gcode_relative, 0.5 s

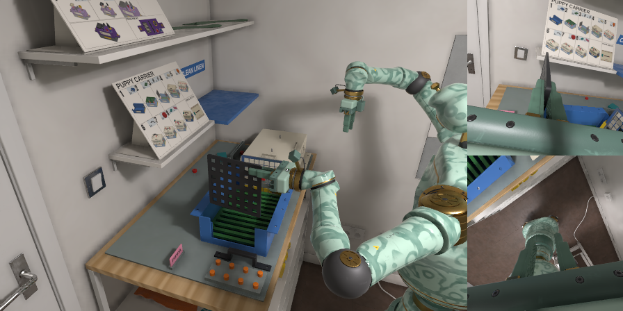R 439 -171 1258, 0 1 -100, -3 -100 -1, 29. L 544 328 1253, 98 18 -4, 18 -98 0, 6. Base. Camera 67 1022 1728, 56 -70 -45, -79 -62 -1

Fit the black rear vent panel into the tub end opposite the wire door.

T2 G91 G1 X28.6 Y-41.8 Z-54.4 A0.0 B-0.9 C6.6 S0.0
